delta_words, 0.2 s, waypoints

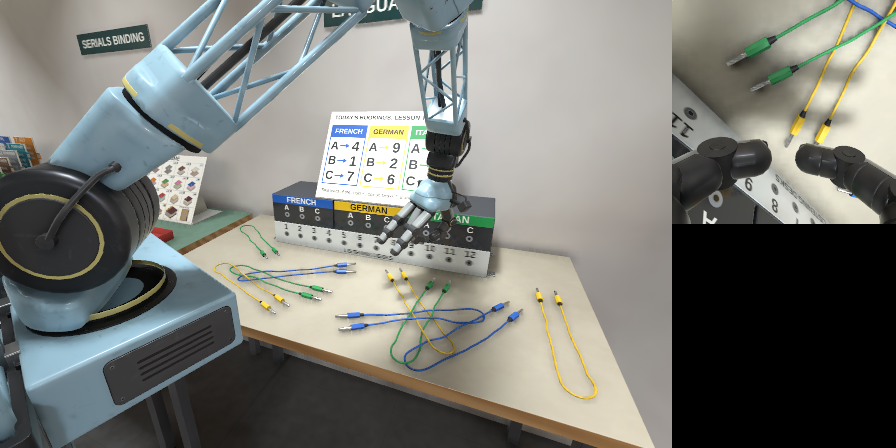R 233 368 813, -8 99 9, -89 -3 -45, 17, tips 0 -21 158, 30 125 157, 0 19 160, -30 125 157. Base. Camera 501, -1 36 93, 100 2 0

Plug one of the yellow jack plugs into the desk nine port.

R down 20 close 1t500501500i500499500m500500500r500499500 B500500500
